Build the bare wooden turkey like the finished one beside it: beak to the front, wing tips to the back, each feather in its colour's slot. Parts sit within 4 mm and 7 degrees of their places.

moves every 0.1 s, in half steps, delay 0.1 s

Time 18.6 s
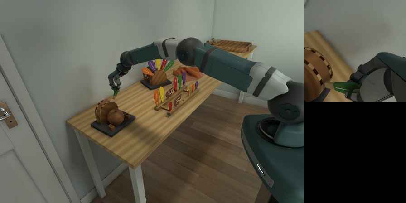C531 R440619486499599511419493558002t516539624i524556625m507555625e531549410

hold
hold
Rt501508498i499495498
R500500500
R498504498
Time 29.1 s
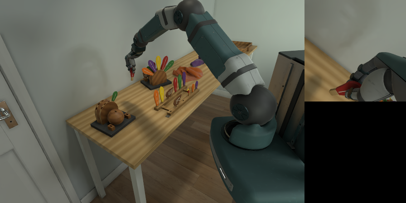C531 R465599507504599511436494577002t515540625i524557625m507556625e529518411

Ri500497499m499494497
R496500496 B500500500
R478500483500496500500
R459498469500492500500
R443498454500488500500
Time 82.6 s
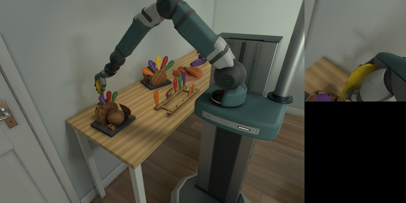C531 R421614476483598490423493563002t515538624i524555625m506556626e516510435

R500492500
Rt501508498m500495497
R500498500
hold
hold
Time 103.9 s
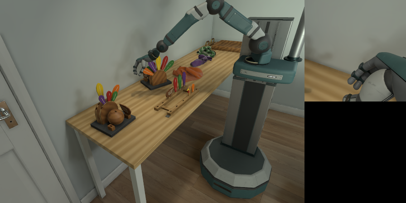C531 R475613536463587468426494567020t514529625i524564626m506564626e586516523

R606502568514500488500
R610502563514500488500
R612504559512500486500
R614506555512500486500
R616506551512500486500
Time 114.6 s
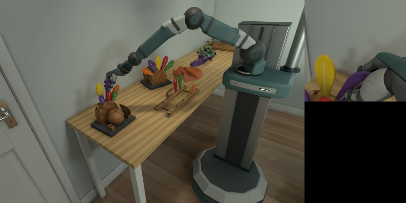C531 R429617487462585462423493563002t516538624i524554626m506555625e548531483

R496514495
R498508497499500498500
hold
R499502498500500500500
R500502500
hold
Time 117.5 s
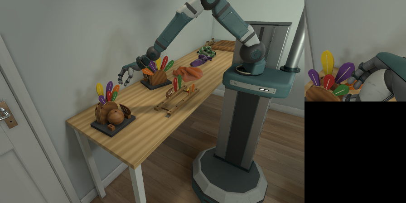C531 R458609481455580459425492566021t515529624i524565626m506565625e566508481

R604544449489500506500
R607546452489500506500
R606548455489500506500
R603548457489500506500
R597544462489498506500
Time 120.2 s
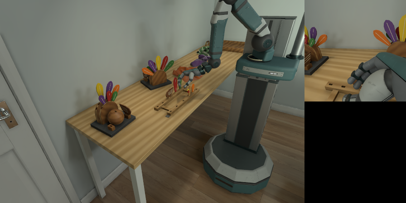C531 R545629513448567447425495566021t515529624i524565626m506565625e604510524

B443500500
B450500500
B458500500
B467500500
B477500500
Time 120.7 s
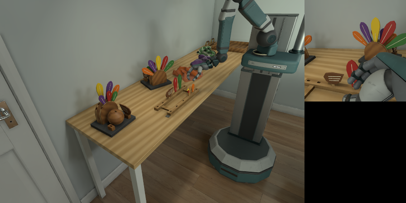C531 R562629534448567447425495566021t515529624i524565626m506565625e620510544

B488500500
hold
hold
hold
hold
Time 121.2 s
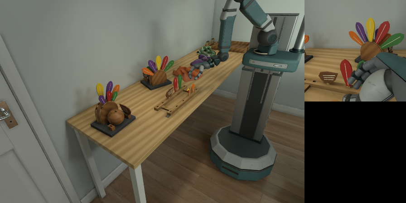C531 R563629535448567447425495566021t515529624i524565626m506565625e622510546

R504524502
R507548502
R504562502500500497500
R501562502
R501554502500500500500
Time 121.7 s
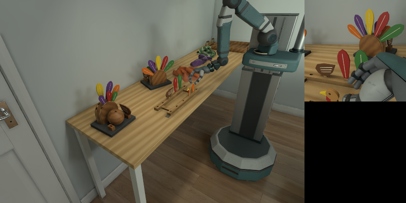C531 R564641536449568447425496567021t515529624i524565626m506565625e612520546

R501544502
R501524502
hold
R500500500
hold
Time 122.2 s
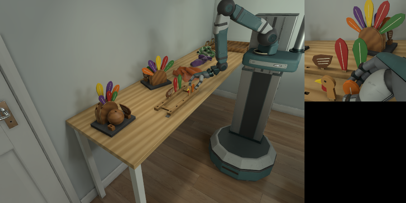C531 R564646536449568447426495567021t515529624i524565626m506565625e608527546

Rt500506500i500494500m500495500
hold
Ri500494500m500495500
Rt500505500i500493500m500495500
Rt500505500i500494500m500495500
Rt500505500i500493499m500495500
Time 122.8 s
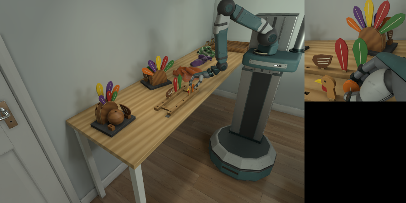C531 R564646536449568447426496567006t515536625i524556626m506558625e608527546

Rt499500500i499497499m500495500
Rt500503499i499497499m500499499
Rt500508497i499496498m500498498
Rt501513496i499495498m500498498
Rt501511496
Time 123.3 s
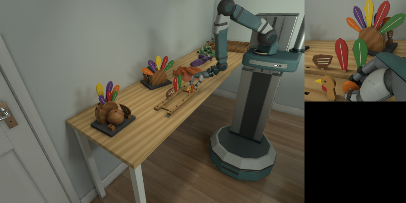C531 R564646536449568447426496567002t515537625i524553626m507555625e608527546

Rm499496498
Ri498494498
hold
hold
R500478500
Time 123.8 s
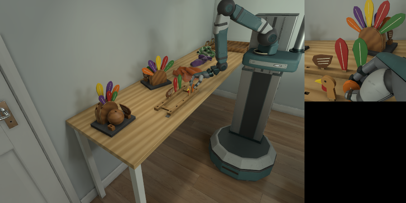C531 R564646536449568447426496567002t515538624i524554626m506555625e608527546

R498452501
R495434506502500499500
R488426517506502498500
R469422536509502496500
R455422554514504492500
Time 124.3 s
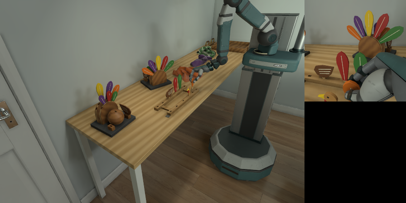C531 R562632538449570449426495567002t515538624i524553626m506555625e622509548

R446426571518504491500
R442432583520504490500
R443438593520504487500
R446442601519504486500
R453446603519504486500
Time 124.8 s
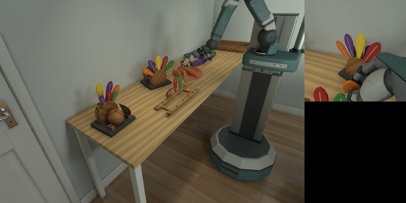C531 R547614559455582464428491568002t515538624i524553626m506555625e637499555

R458446607518504487500
R463448610516504485500
R468448614516502485500
R474448615516502485500
R478448614514502485500
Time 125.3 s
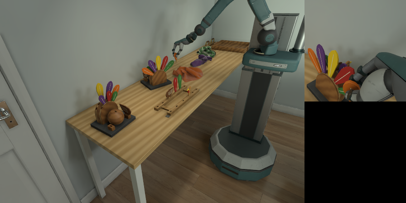C531 R537600588466592478428490569002t515538624i524553626m506555625e640498562

R483448613512502486500
R487450612512502486500
R495452606510500487500
R499456596509500488500
R501462582507500490500
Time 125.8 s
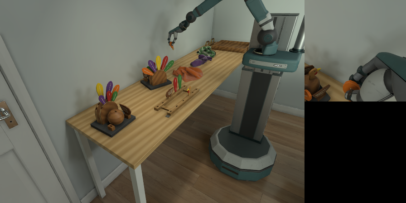C531 R533587617479597488427493568002t515538624i524553626m506555625e638501570

R502468569506500491500
R503482540
hold
R501500502
R501500502
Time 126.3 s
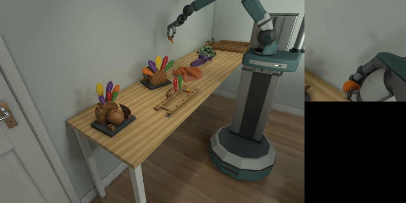C531 R534581629484598491427494568002t515538624i524553626m506555625e637503573

hold
hold
B501500500
B505500501
B511500501
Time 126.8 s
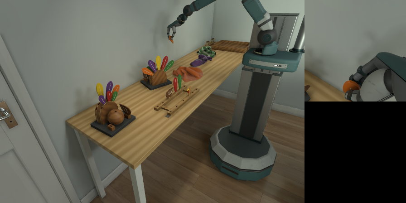C531 R534581629484598491427494568002t515538624i524553626m506555625e637503573

B517500502
B522500502
B527500503
B533500504
B538500505
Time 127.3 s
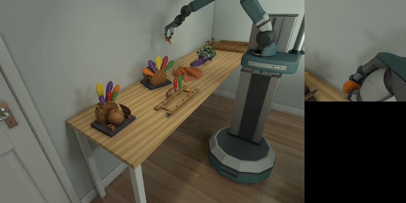C531 R526581619484598491427494568002t515538624i524553626m506555625e628503562

B543500505
B548500505
B552500506
B555500506
B559500507
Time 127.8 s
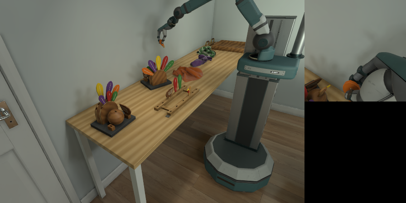C531 R509581596484598491425494566002t515538624i524553626m506555625e612503541

B563501507
B566501508
B568500506
B570500506
B572501508
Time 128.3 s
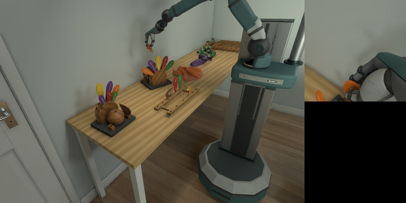C531 R487581564485598490424494565002t515538624i524553626m506555625e590503511

B573501509
B575501507
B576500506
B575500507
B574501508
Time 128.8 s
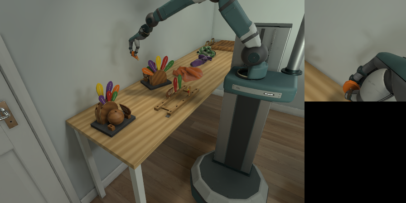C531 R462581527485598490422494562002t515538624i524553626m506555625e567503476

B573501509
B572501507
B571500506
B568500507
B566501507
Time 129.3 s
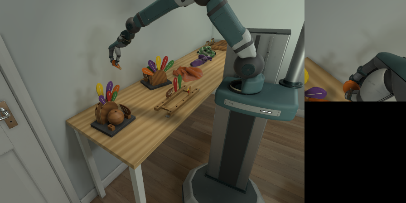C531 R439581490485598490420494560002t515538624i524553626m506555625e546503442

B562501508
B560500505
B556500504
B552500506
B547500506
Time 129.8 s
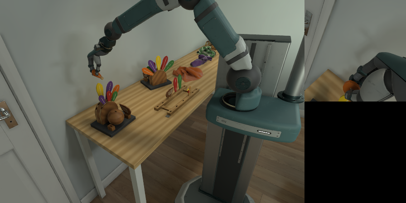C531 R421581458485598489419494558002t515538624i524553626m506555625e529503414

B542500505
B538500505
B533500504
B527500503
B522500502
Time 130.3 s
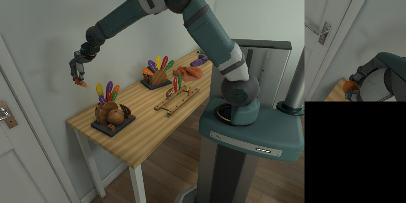C531 R409581437486598489418494557002t515538624i524553626m506555625e519503397

B517500502
B511500501
B505500501
hold
hold
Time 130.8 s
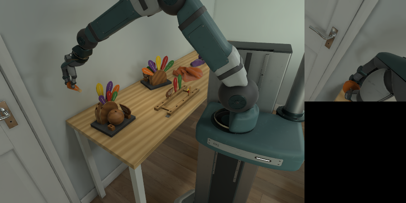C531 R406581431486598489417494556002t515538624i524553626m506555625e516503392

hold
hold
hold
R502520512500502500500
R504544525499506503500
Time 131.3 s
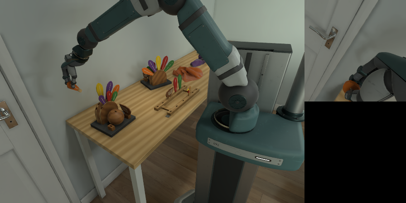C531 R406582431485598489418494556002t515538624i524553626m506555625e516503393

R507562535499508503500
R510568540499508503500
R513578545500510504500
R517584550502510504500
R521580548501508502500t502510497
